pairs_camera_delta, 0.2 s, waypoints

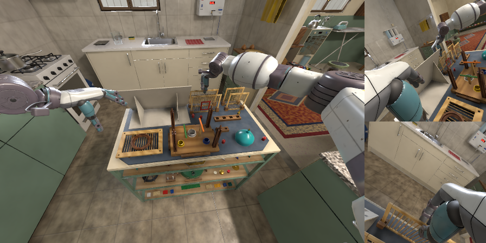R 159 -228 873, 0 70 71, -12 -71 70, 4, tips 21 43 153, 30 68 155, 6 67 155. L -297 -28 512, 26 56 78, -46 79 -41, 119, tips 21 14 152, 30 -130 154, 6 -130 154. Base. Head -14 46. Camera 626, 0 -70 -72

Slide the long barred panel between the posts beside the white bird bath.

R: position x=+0 y=+0 z=+0 grip=-4 thumb thumb_x=+1 thumb_y=+8 thumb_z=-1 index index_x=-1 index_y=-6 index_z=-2 middle middle_x=+0 middle_y=+0 middle_z=-1 | L: position x=+0 y=+0 z=+0 | base forward=+0 left=+0 turn_left=+0.0
